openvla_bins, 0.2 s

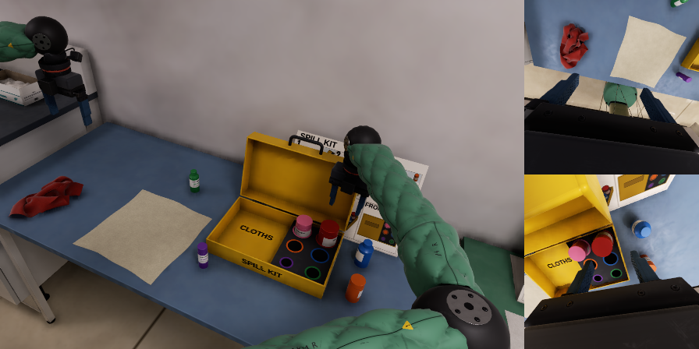R 235 87 1009, -6 79 61, 87 35 -36, 66. L -521 -162 973, -6 79 61, 91 29 -29, 110. Base. Camera 1634, 6 -79 -61

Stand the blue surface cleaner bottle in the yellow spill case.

161 140 118 128 133 133 152 128 128 128 128 128 128 255 128 128 128
